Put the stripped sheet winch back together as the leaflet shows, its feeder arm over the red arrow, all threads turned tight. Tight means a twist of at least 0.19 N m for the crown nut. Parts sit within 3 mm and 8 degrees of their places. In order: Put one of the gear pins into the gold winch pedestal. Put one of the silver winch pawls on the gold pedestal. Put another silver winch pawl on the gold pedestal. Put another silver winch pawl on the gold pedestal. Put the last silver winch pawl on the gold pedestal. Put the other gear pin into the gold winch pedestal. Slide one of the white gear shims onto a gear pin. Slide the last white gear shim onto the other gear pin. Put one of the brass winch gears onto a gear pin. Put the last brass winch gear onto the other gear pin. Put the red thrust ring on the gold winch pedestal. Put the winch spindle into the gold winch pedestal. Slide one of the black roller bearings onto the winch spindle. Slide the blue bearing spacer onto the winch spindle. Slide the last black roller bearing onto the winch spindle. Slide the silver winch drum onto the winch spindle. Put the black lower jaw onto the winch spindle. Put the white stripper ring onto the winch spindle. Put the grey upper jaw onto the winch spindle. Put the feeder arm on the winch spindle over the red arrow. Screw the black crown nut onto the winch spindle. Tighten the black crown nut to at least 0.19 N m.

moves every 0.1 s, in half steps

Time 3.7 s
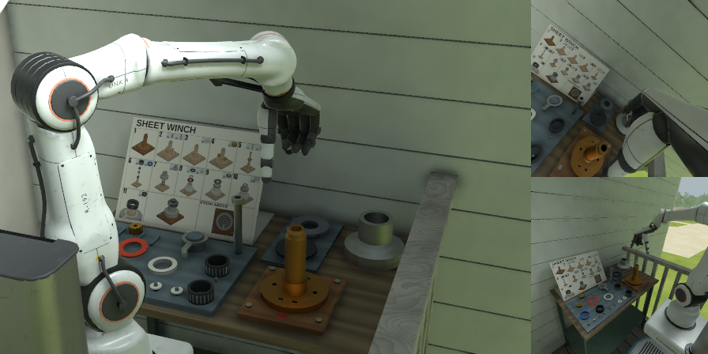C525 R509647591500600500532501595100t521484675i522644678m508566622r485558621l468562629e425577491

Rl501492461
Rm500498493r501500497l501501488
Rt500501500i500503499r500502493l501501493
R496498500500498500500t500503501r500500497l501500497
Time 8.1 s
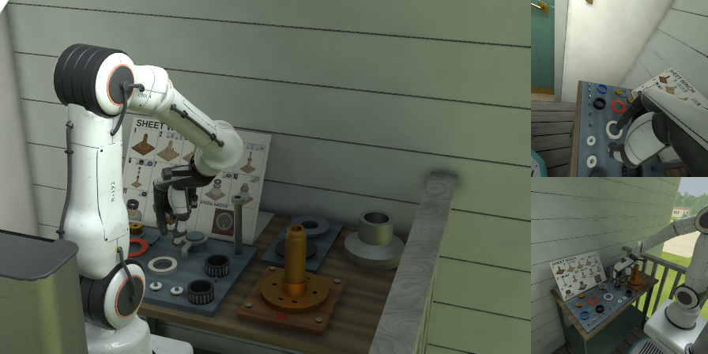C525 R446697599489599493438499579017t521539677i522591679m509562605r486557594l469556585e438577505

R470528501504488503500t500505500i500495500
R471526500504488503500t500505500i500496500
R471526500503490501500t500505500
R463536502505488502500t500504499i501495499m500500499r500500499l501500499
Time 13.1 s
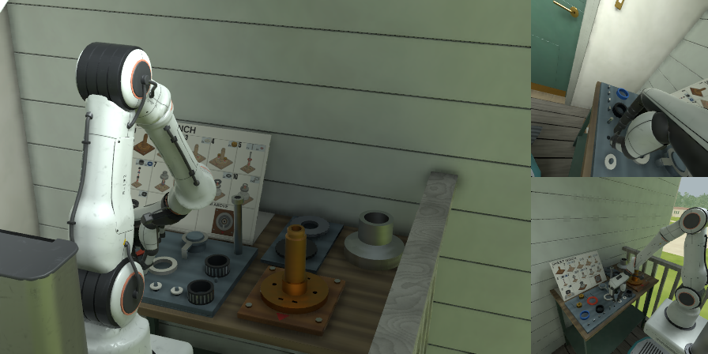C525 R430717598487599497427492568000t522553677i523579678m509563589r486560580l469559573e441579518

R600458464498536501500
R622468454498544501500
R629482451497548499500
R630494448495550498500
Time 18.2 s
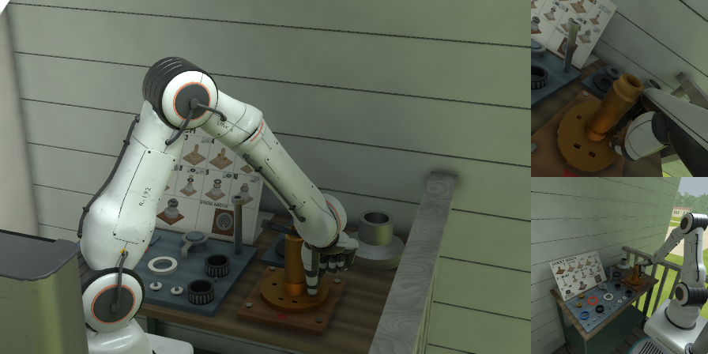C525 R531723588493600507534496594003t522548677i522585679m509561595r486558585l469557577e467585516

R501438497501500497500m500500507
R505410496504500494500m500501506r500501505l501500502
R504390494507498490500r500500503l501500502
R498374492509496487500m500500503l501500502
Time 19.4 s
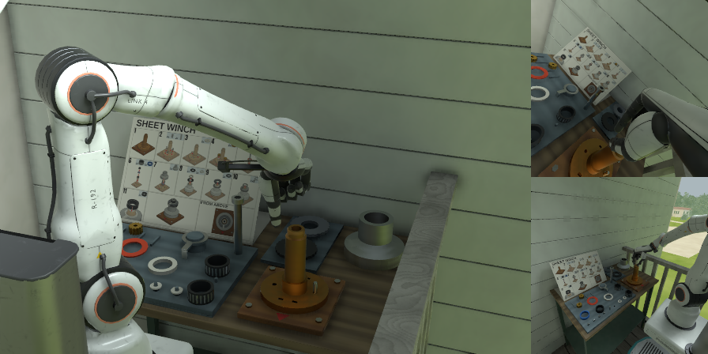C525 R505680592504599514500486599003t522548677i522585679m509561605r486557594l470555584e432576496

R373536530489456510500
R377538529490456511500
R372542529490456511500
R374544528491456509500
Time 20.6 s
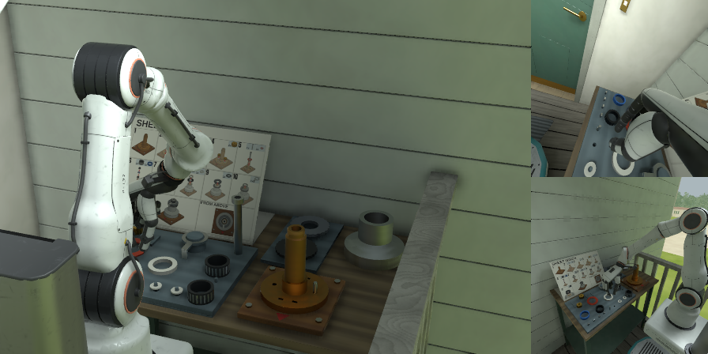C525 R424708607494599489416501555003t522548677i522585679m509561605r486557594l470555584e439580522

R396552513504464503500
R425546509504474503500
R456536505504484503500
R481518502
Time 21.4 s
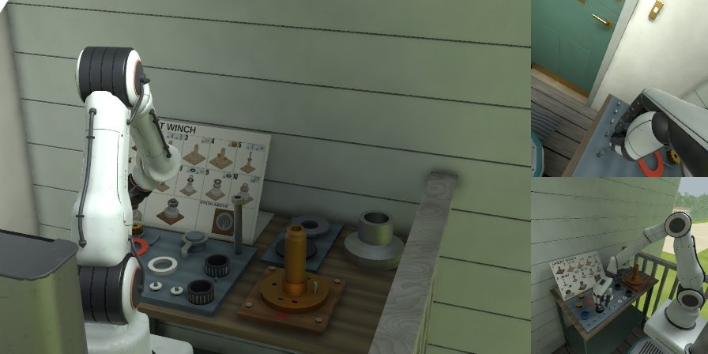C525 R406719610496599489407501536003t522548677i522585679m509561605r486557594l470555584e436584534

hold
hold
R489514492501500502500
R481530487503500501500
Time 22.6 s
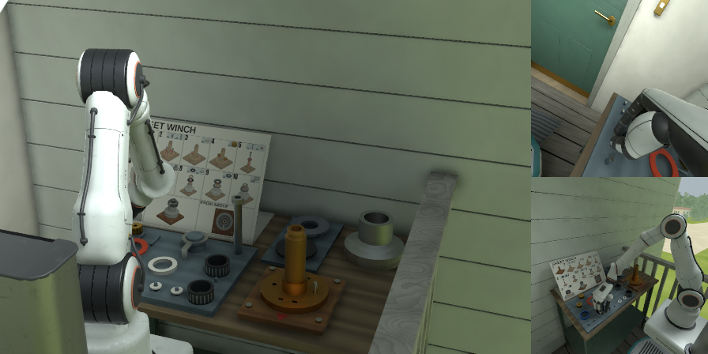C525 R402727607495599490407499536000t521552677i523580679m509561602r486557591l470555582e436586538

Rm500500495r500500496l501501496
Rt502510497m500500495r500500496l501501496
Rr500500496
Rm500500496r499501496l500501497
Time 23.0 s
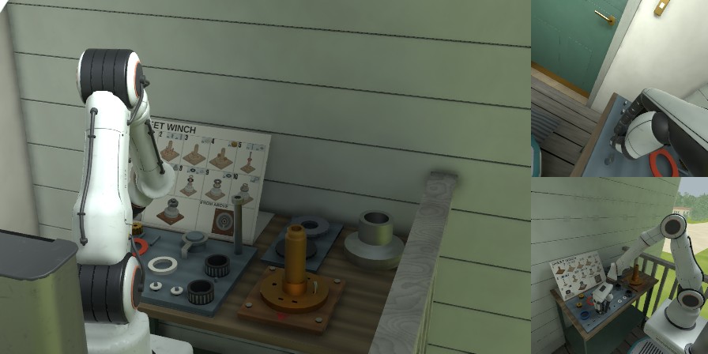C525 R402727607495599490407499536000t522552677i523580678m509561597r487557586l471556577e436586538

Rm500500496r499501496l500501497
hold
R501496497m500501496r500501497l500501497
R503478496
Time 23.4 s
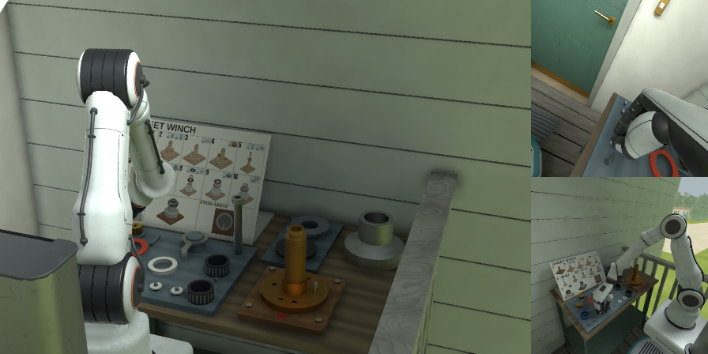C525 R402727607495599490407499536000t522552677i523580678m509562592r486558582l469558574e436586538

R506458499
R521446503500498500500m500502498r499502498l500501499
R544444508501494502500
R579450509501492502500
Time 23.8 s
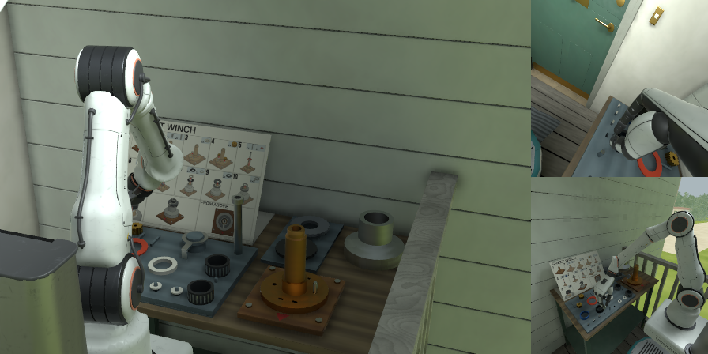C525 R409716609495599491406498534000t522552677i523580678m510564590r485560580l469559572e437584532

R612460508500490500500r500502499
R632474505497488499500
R639486499495486498500
R641492496495488498500
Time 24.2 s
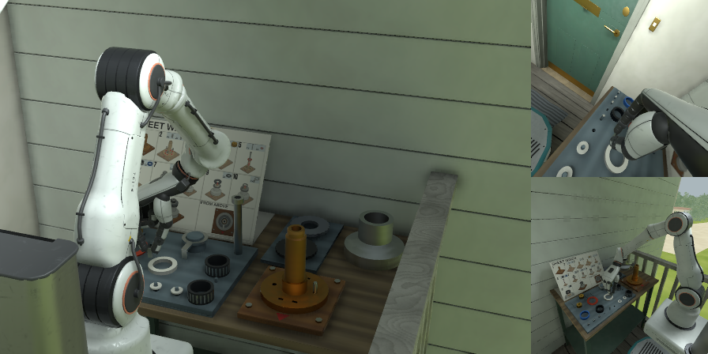C525 R437710610495599491403498525000t522552677i523580678m510564589r486561579l469559572e445585534

R641494494496490497500
R641498494498490496500
R642498493498490496500
R641500494498492496500
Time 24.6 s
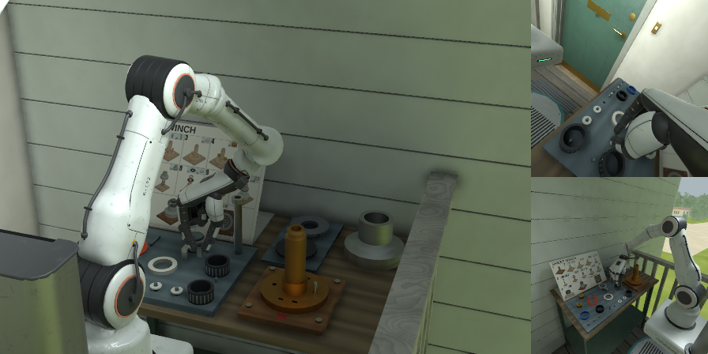C525 R463710609496600491402497519000t522552677i523580678m510564589r486561579l469559572e457590538

R643500495498494496500
R642502498
R642506502498500496500
R639510504498504492500
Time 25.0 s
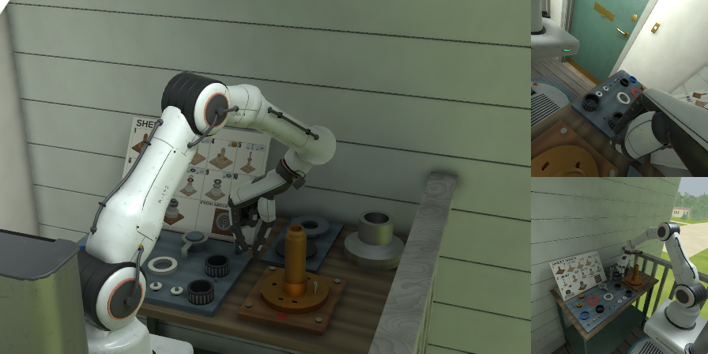C525 R497710610496600491402498518000t522552677i523580678m510564589r486561579l469559572e471599543

R640514501498508492500
R630520486498518496500
R614528469501528502500
R584534463502528504500
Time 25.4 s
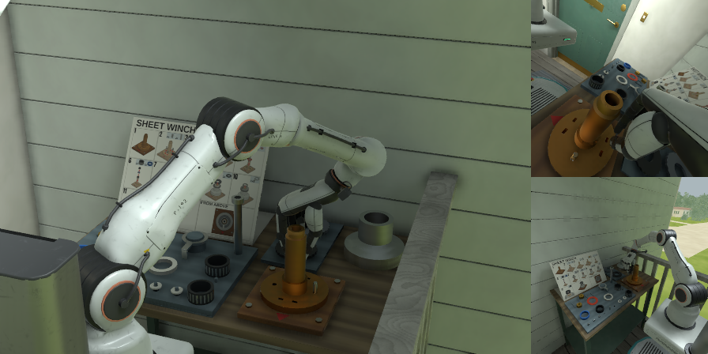C525 R523715606494599491406497533000t522552677i523580678m510564589r486561579l469559572e486611544

R551534467502520504500
R522522481501510502500
R507508492502504499500
hold
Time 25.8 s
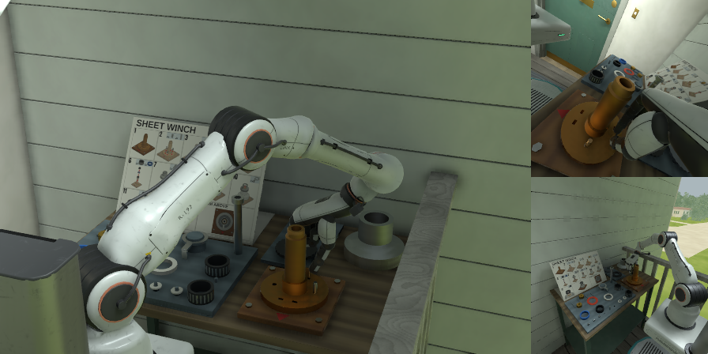C525 R528719603491599492408495539000t522552677i523580678m510564589r486561579l469559572e492615542

hold
hold
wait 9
R496500497
R496502497
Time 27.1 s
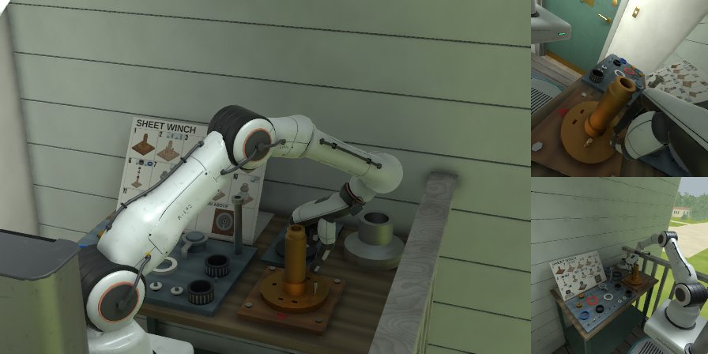C525 R527719603492599492408496539000t522552677i523580678m510564589r486561579l469559572e491614542

R499504498497500499500
R500504500
R499504498500500500500
R498502496
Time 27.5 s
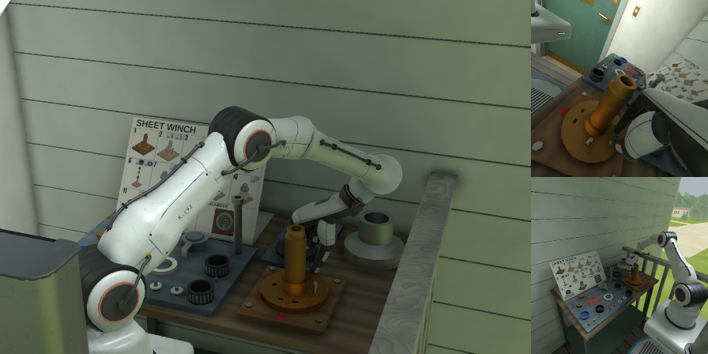C525 R528721603492599491408496539000t522552677i523580678m510564589r486561579l469559572e492615542

R499504498
R497506499
R497508499
R497508499
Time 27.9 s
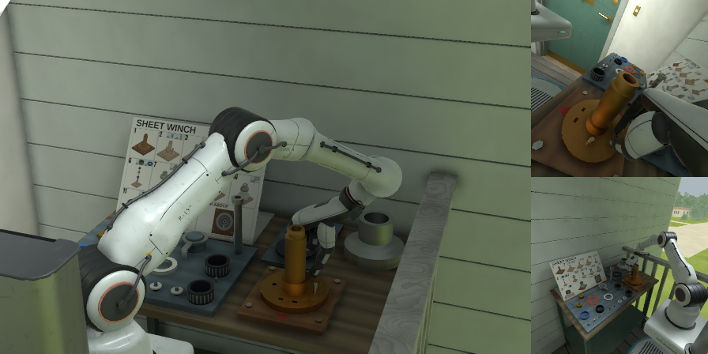C525 R528722603492599491408496539000t522552677i523580678m510564589r486561579l469559572e492616542

R499506498
R499502498
hold
hold
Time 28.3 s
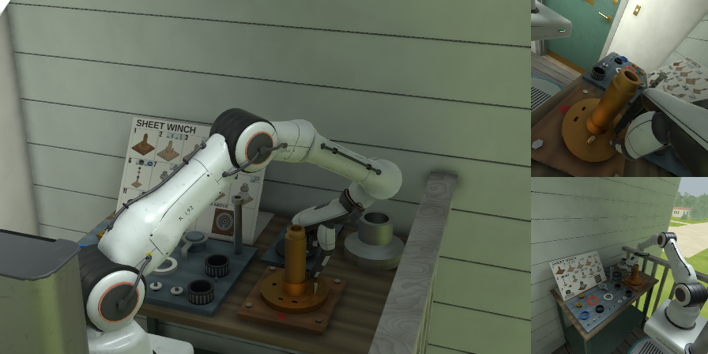C525 R528723603492599492408496539000t522552677i523580678m510564589r486561579l469559572e492616543

R497500499t501506499i501495499
Rt499500500i500499500
Rt500499500i500501500
Rt500499500i500501500
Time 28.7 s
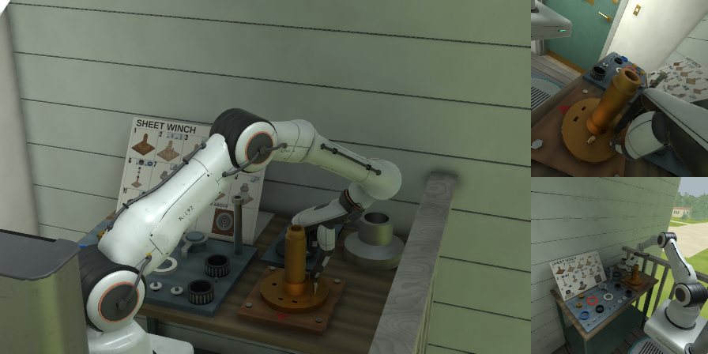C525 R527724603492599491408496539002t521550677i523581679m510564589r486561579l469559572e492616543

R499498498t501498499i500502499
Rt501498500i500503500
Rt500498500i499503500
Rt500499500m500500503r500499502l500499502
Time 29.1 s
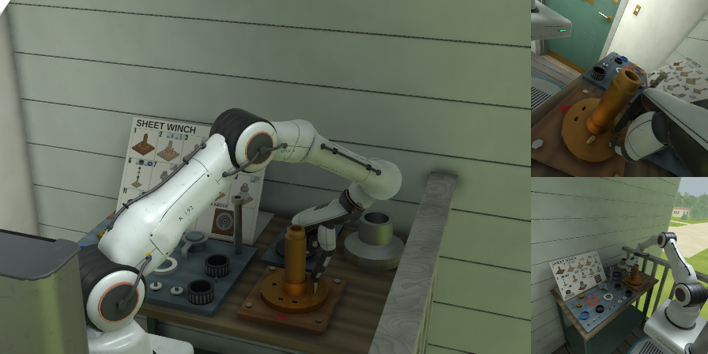C525 R528724603492599492408496539005t522548677i523583678m510564589r486561579l469559572e492616543

R497496499t500501500m500498509r501495505l501496504
R497482499t500501500m499499506r500497508l500499506
R495466503500498500500m499497507r500499505l501499504
R480456514502492495500m500498506r500500503l500501505
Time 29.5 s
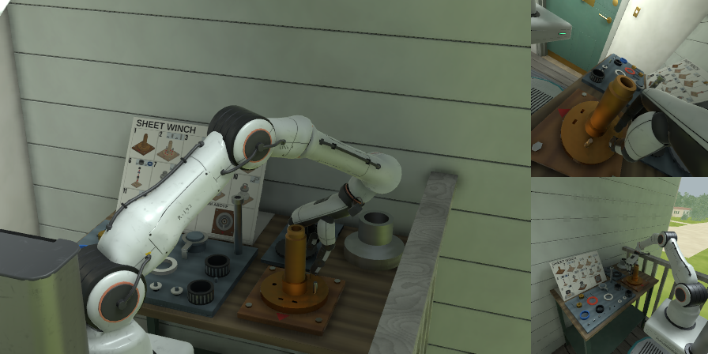C525 R527719604493599492408496538003t522548677i522585678m509561599r486558587l469557578e491615542

R459454526503486492500r500500503
R428450536505482491500m500500503l500500502
R404450536506482493500m499501503r500500503l501500502
R386456524507490501500r500500503
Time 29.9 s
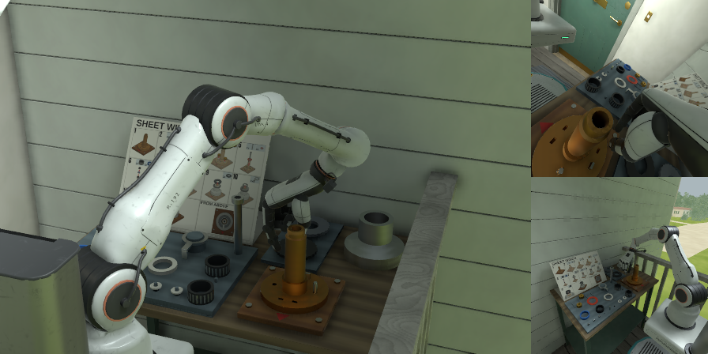C525 R511709611500600495404501526003t522548677i522585678m509561604r486557591l469557582e480605543

R375464512507500510500m500501502r500500503l501500502
R375474501506506513500r500500503l500499501
R376480498501508513500l500499501
R373488497499508512500
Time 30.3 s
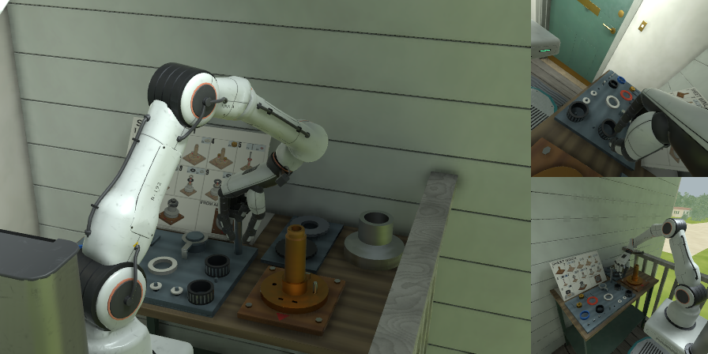C525 R486704612493600498405494530003t522548677i522585678m509562605r486557594l469556584e467593538

R372496500495506509500l501499501
R367500503492504506500
R367504504493504503500
R367510504494504501500
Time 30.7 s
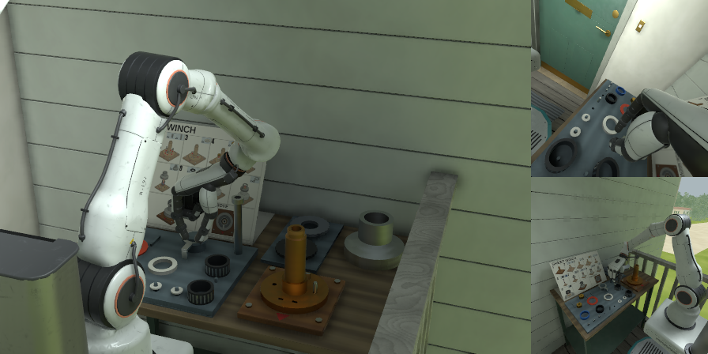C525 R455705612491599492406494533003t522548677i522585678m509562605r486557594l470555585e455587535

R367512502494502501500
R369514503496502500500
R367516504497502499500
R370518501499502498500
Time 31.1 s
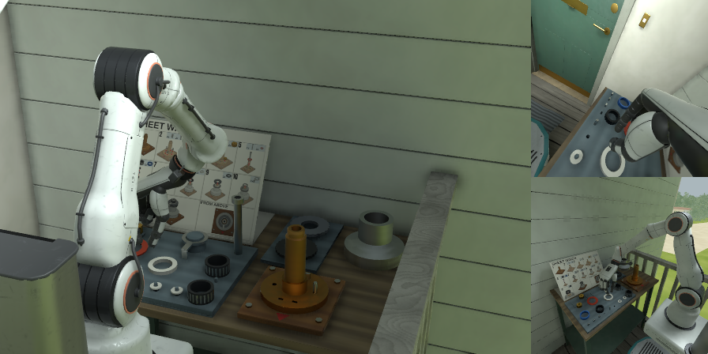C525 R430708613493599488406498534003t522548677i522585678m509562605r486557594l470555585e444585534

R369522499502502499500
R377528500504502498500
R387532500504502498500
R420534498504504500500
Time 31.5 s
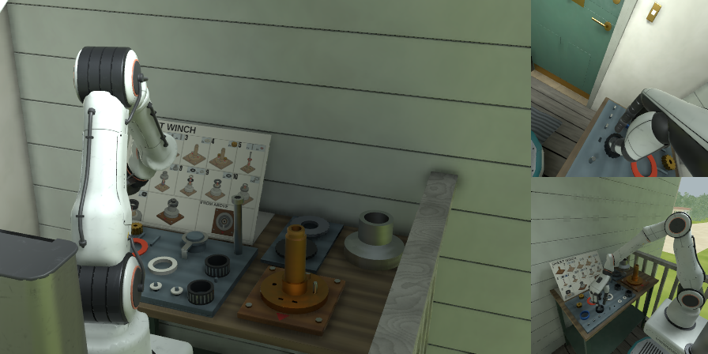C525 R402715613497599488406502535003t522548677i522585678m509562605r486557594l470555585e436584534

R448534498
R478522499504502503500
R496506500
hold
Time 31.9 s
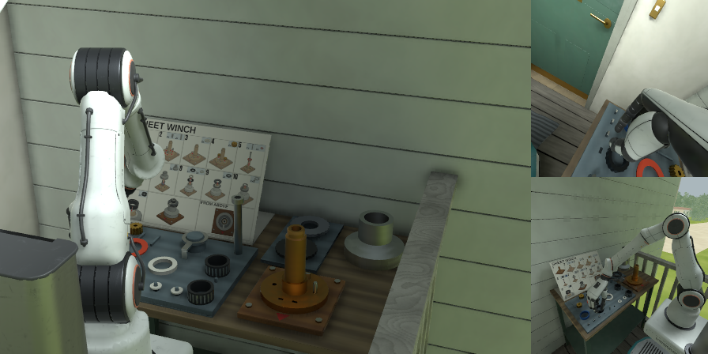C525 R397719613497599489407501536003t522548677i522585678m509562605r486557594l470555585e433585536

hold
hold
hold
hold
R504498498
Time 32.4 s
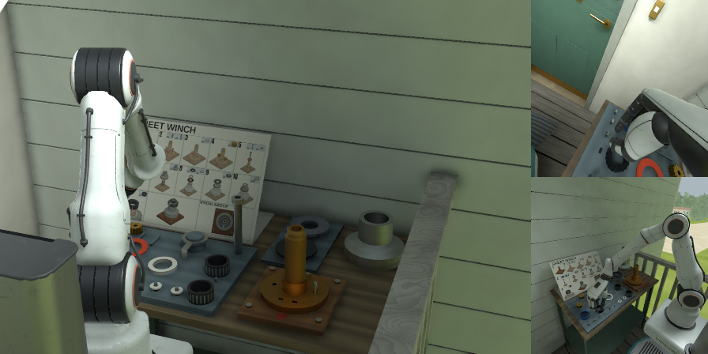C525 R397719613496599489407500536003t522548677i522585678m509562605r486557594l470555585e433585536

hold
hold
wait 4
R490514493
R479528488
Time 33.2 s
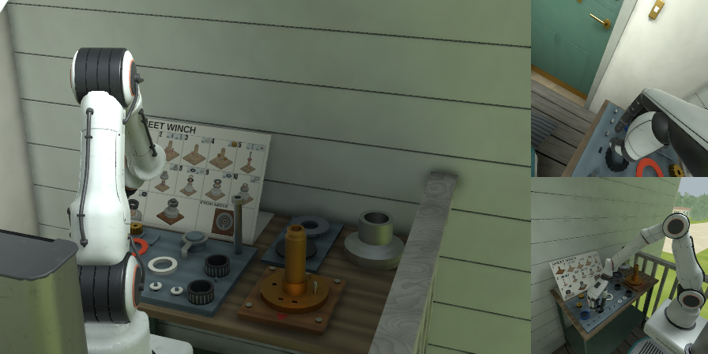C525 R397720613496599489407500536003t522548677i522585678m509562605r486557594l470555585e433586537

R480538485
R489536490t500503500i501496500
R495524494t500505500i501494500
Rt500505500i501494500
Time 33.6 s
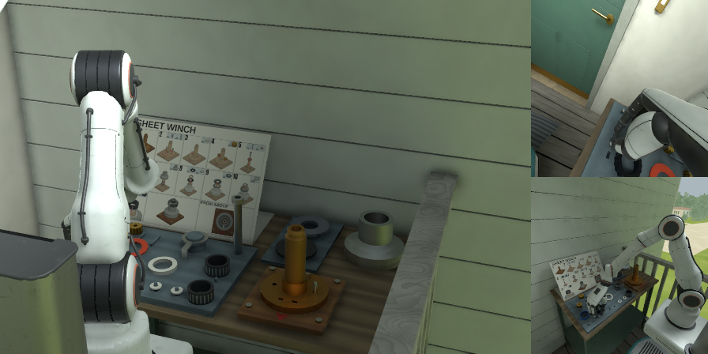C525 R393727611496599489407501536001t522550677i523583679m509562605r486557594l470555585e432588541

Rt500502499i500498499
Rt500505498i500495498m500500499r500500498l500500499
R501500497t500509497i501491497m500500495r500500496l500500496
Rt501511497i502490497r500500496l501501496
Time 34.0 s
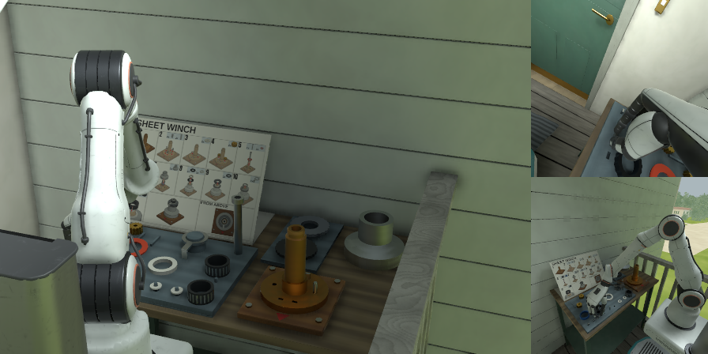C525 R393727611496599489407500536000t521551677i523580678m509562603r486557592l470555583e432588541

Rt501510497m500500495r500500496l501501496
Rt501510497i502490497m500500496r500500496l501501496
Rm500500496r499500496
Rm500500496r499501496l500501497
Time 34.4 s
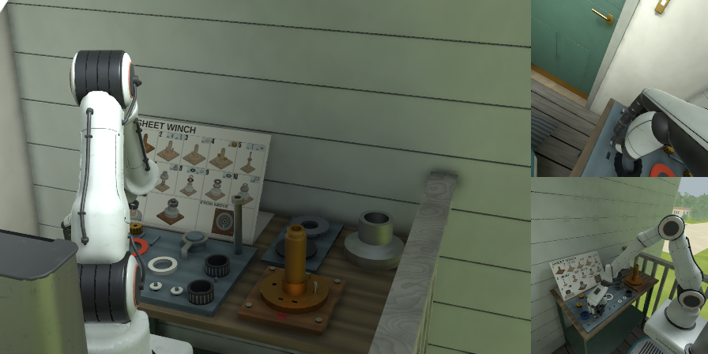C525 R393727611496599489407500536000t521552676i523580679m509562597r486557587l470557578e432588541

Rm500500496r500501496l500501497
Rm500500496r500501496l500501497
R501496497m500500496r500501496l500501497
R501480497
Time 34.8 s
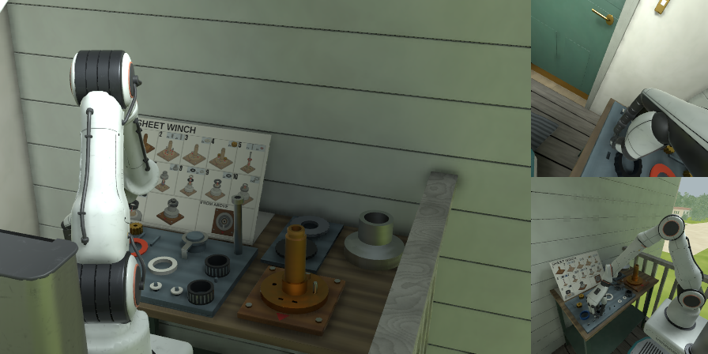C525 R393727611496599489407500536000t521552676i523580679m509562593r486558582l470558574e432587540

R505460497m500501497r499502498l500501498
R516450492499498503500
R533450487
R562456487498494501500t502510497m500501499r500502499
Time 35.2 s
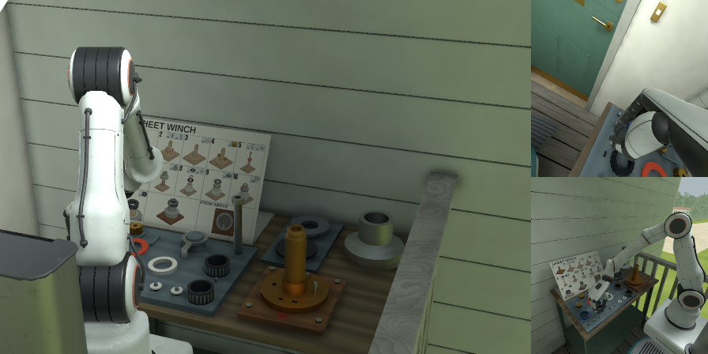C525 R397718609495599489407499536000t521552676i523580679m509563589r486560580l469559572e434584534

R590462489497490499500
R613470492497490499500
R625478495498492496500
R631484497498494496500
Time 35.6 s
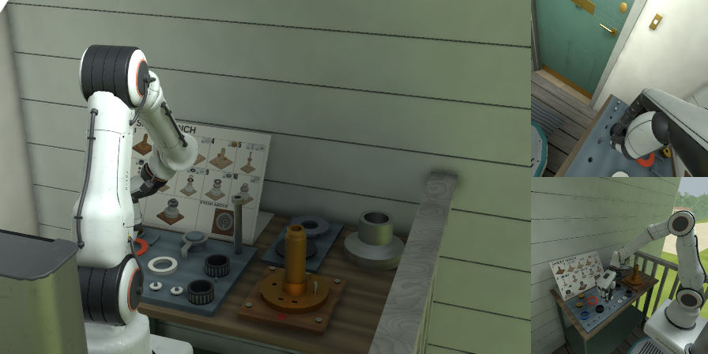C525 R419711608496599490404499530000t522552676i523580679m509564589r486561579l469559572e440583531

R634488499496494497500
R636490498
R632492498
R632494498499498498500
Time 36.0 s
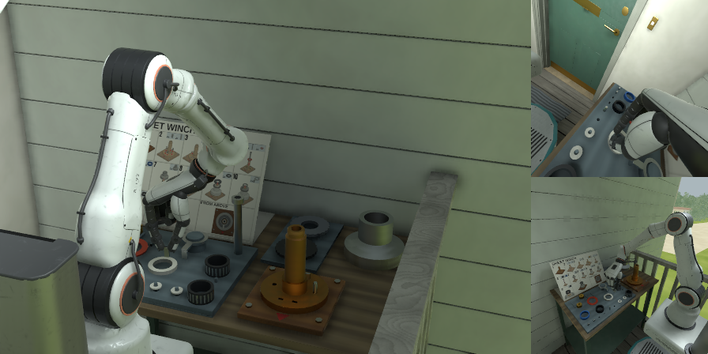C525 R447709608496599489404499527000t522552676i523580679m509564589r486561579l469559572e450586534

R636494498
R633496498499498498500
R635496497
R635502501
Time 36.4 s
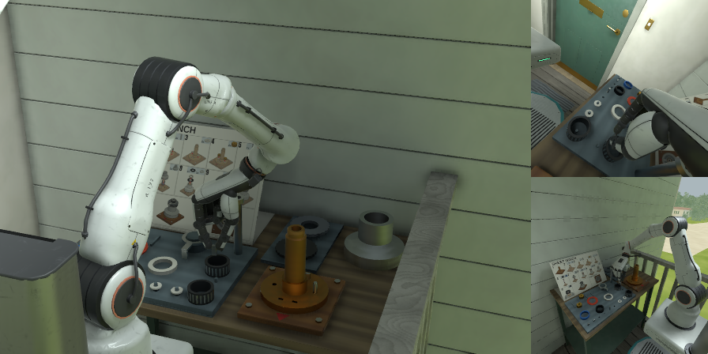C525 R475707609495599490404498526000t522552676i523580679m509564589r486561579l469559572e462591538

R632506505500500496500
R630514508498500492500
R625522508496500491500
R614532498497506495500
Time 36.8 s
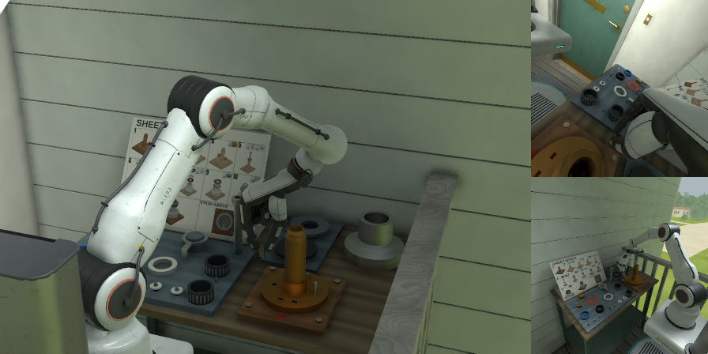C525 R503710611498599489404501527000t522552676i523580679m509564589r486561579l469559572e476602544

R600536482502514499500
R574538474504518503500
R545534474504518505500
R519522484
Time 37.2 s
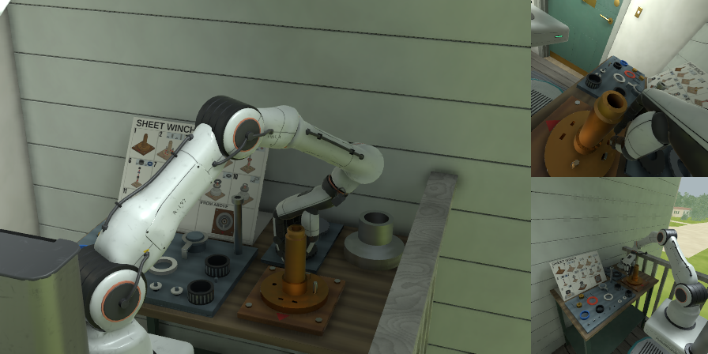C525 R519718607493599491407497538000t522552676i523580679m509564589r486561579l469559572e487611543

hold
R497500499501500497500
hold
hold
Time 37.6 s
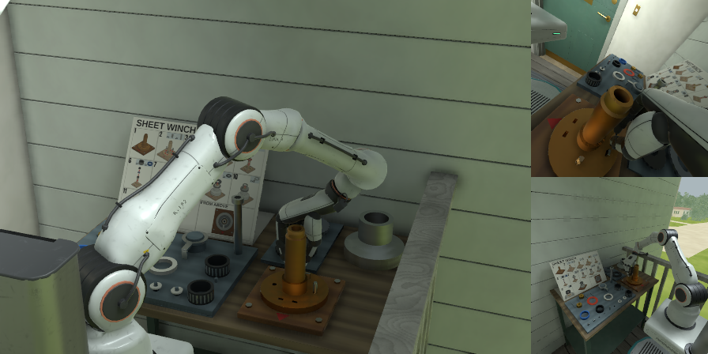C525 R520719606493599492408497539000t522552676i523580679m509564589r486561579l469559572e487610543

hold
hold
hold
hold
hold
R497498499
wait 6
R497500499
R497504499
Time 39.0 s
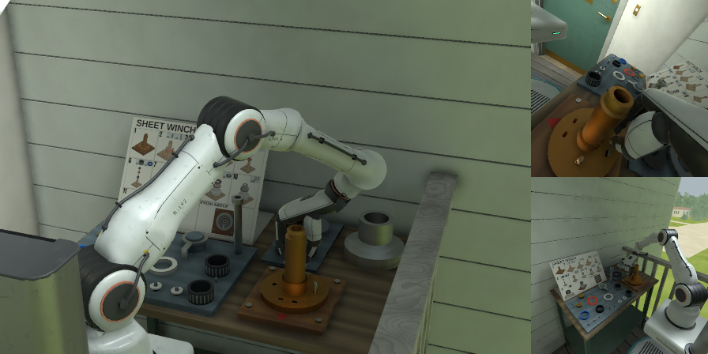C525 R520719606494599492408497539000t522552676i523580679m509564589r486561579l469559572e487610543

R497506499
R497504499501500502500
R499504498
R499504498
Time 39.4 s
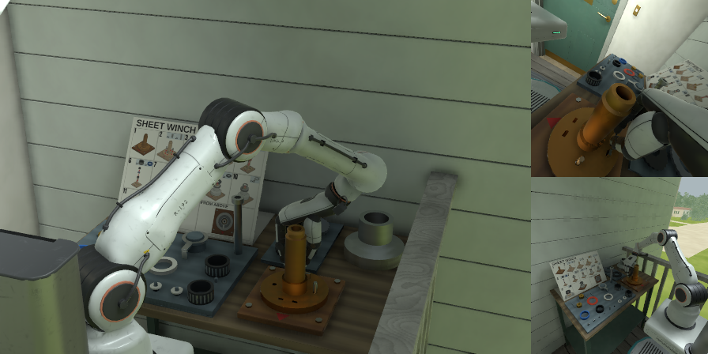C525 R520721606493599492408496539000t522552676i523580679m509564589r486561579l469559572e487611543

R499504498
R497506499
R499508498
R499508498
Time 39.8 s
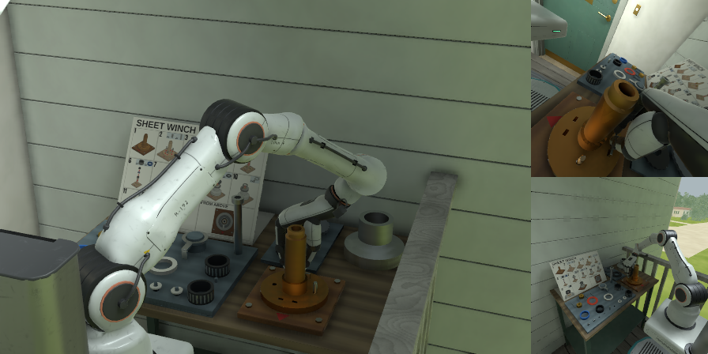C525 R520723606493599492408496539000t522552676i523580679m509564589r486561579l469559572e488612543

R499504498
R497500499
hold
hold
hold
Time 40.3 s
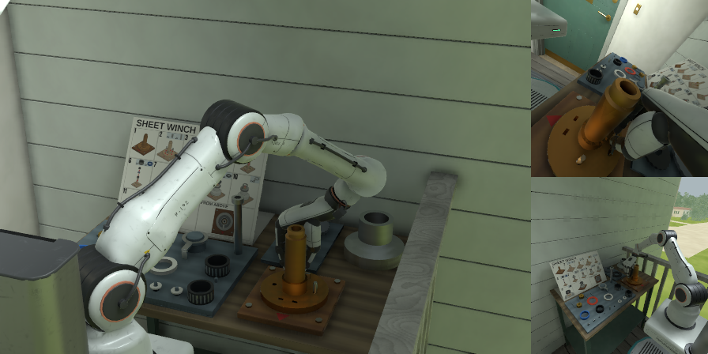C525 R520723606493599492408496539000t522552676i523580679m509564589r486561579l469559572e488612543

R499500498t501505499i500494498
Rt499500500i500499500
Rt500499500i500501500
Rt500499500i500502500
